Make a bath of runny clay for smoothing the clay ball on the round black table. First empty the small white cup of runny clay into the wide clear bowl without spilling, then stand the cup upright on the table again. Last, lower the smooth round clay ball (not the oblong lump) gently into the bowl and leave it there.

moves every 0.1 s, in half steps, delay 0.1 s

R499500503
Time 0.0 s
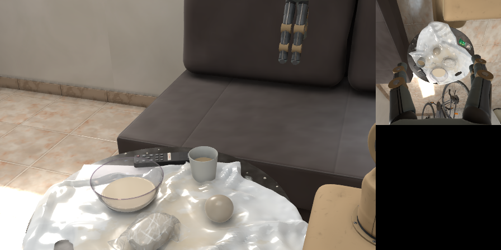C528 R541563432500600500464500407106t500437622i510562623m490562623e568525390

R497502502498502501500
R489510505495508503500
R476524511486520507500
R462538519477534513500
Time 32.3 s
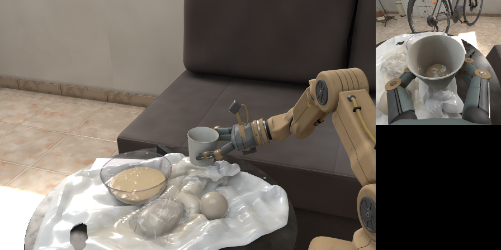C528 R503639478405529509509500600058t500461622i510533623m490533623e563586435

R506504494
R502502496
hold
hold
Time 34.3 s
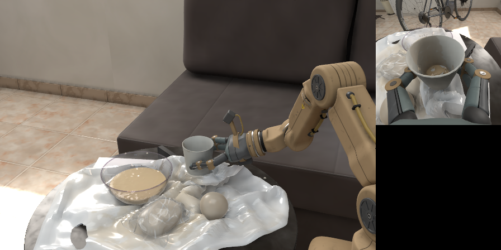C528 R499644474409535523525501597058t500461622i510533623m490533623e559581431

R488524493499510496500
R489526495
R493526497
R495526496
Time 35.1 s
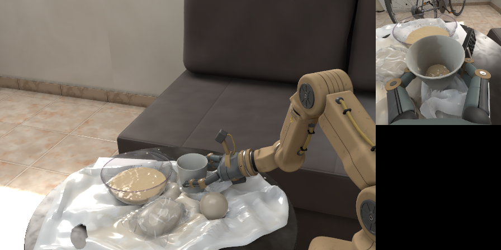C528 R496654471411537527529500596058t500461622i510533623m490533623e554586433

R494508487
R496504491
hold
hold
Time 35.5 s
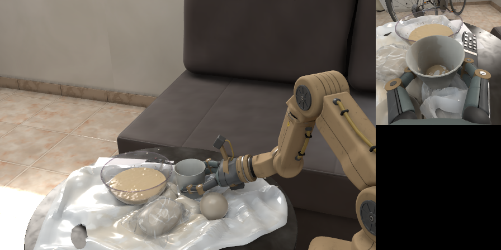C528 R495655469411537527529500596058t500461622i510533623m490533623e553586432

hold
hold
hold
hold
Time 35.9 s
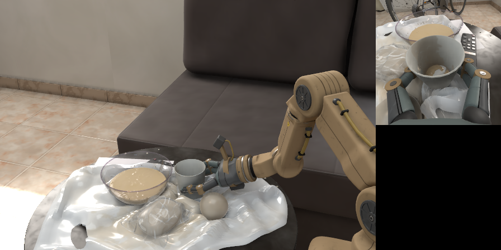C528 R495655469411537527529500596058t500461622i510533623m490533623e553586432

hold
hold
hold
hold
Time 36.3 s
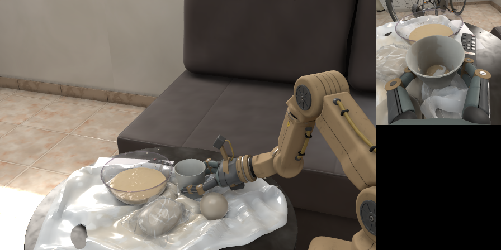C528 R495655469411537527529500596058t500461622i510533623m490533623e553586432

hold
R501500502
R505502504
R509504506
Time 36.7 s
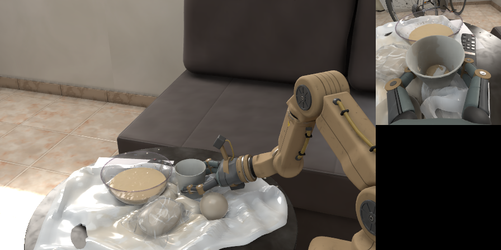C528 R496655469411537527529500596058t500461622i510533623m490533623e554586433

R514504510
R515504514500502500500
R512504518
R506504520501500502500
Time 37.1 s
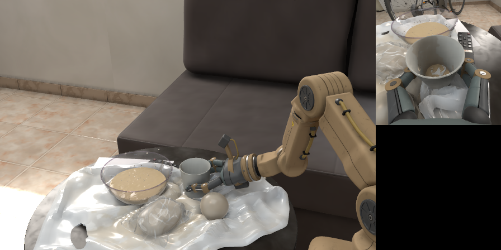C528 R498656472411537528530500595058t500461622i510533623m490533623e556587434

R503504522
R498502523
R496502522
R496500522
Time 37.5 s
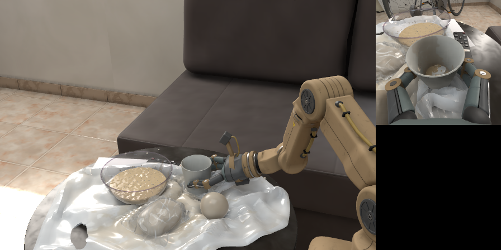C528 R498656477411536528530500596058t500461622i510533623m490532623e557590435

R498500518501502502500
R497502514
R498502511
hold
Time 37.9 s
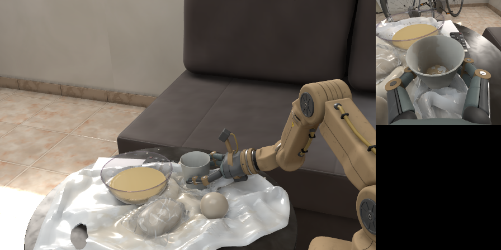C528 R498656480411535528530500595058t500461622i510533623m490532623e557592436

hold
R500500500
hold
hold
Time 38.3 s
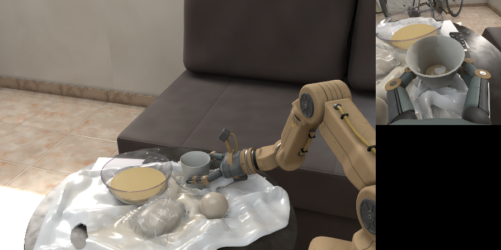C528 R498656480411535528530500595058t500461622i510533623m490532623e557592436

hold
hold
hold
hold
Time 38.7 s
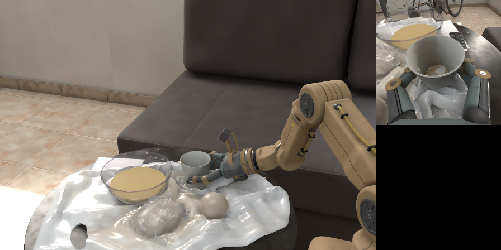C528 R498656480411535528530500595058t500461622i510533623m490532623e557592436

hold
hold
hold
hold
